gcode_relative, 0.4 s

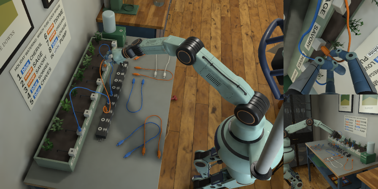R 753 -318 974, 83 2 -56, 56 2 83, 13, tips 0 27 105, 8 2 142, -8 2 143. Base. Camera 342 780 2072, 11 -63 -77, -99 -17 1

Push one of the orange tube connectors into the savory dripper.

G91 G1 X2.3 Y-0.6 Z-1.9 A0.0 B0.0 C0.0 S9.8
M100 (middle) 1.0 0.7 0.2
